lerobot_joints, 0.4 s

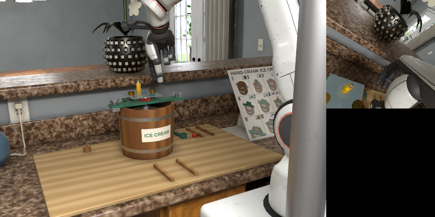R joints -8 15 88 -45 55 25, 725 17 261, -2 -13 -99, 95 -32 3, 41, tips 21 36 176, 34 97 178, 9 98 178, -14 57 93, -30 55 84. Torso joints 572. Base. Camera -346 516 430, 88 -42 -24, -44 -90 -3
{"j1.pos": -7.9, "j2.pos": 15.3, "j3.pos": 88.4, "j4.pos": -45.2, "j5.pos": 55.0, "j6.pos": 24.8, "grip.pos": 30, "thumb_x.pos": 21.2, "thumb_y.pos": 35.5, "thumb_z.pos": 176.5, "index_x.pos": 33.7, "index_y.pos": 96.7, "index_z.pos": 178.2, "middle_x.pos": 8.6, "middle_y.pos": 98.4, "middle_z.pos": 177.7, "ring_x.pos": -13.7, "ring_y.pos": 56.9, "ring_z.pos": 93.3, "little_x.pos": -30.3, "little_y.pos": 55.2, "little_z.pos": 84.2, "t1.pos": 571.7, "forward.pos": 0.0, "left.pos": 0.0, "turn_left.pos": 0.0}

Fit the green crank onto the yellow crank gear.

{"j1.pos": -3.8, "j2.pos": 17.8, "j3.pos": 87.8, "j4.pos": -30.2, "j5.pos": 44.2, "j6.pos": 4.7, "grip.pos": 24, "thumb_x.pos": 21.2, "thumb_y.pos": 37.5, "thumb_z.pos": 176.5, "index_x.pos": 33.6, "index_y.pos": 94.4, "index_z.pos": 178.2, "middle_x.pos": 8.6, "middle_y.pos": 95.1, "middle_z.pos": 177.7, "ring_x.pos": -13.7, "ring_y.pos": 56.9, "ring_z.pos": 94.3, "little_x.pos": -30.3, "little_y.pos": 55.2, "little_z.pos": 85.2, "t1.pos": 571.7, "forward.pos": -0.1, "left.pos": 0.0, "turn_left.pos": 0.0}
